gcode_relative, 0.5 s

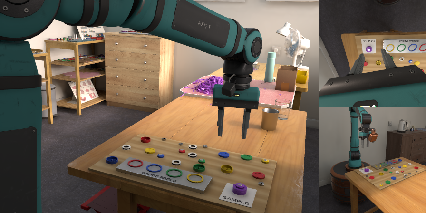R 546 -312 215, 0 0 -100, 0 100 0, 49. Camera -244 -292 508, 94 21 -29, 22 -97 3

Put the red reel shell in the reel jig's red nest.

G91 G1 X83.1 Y78.3 Z-23.1
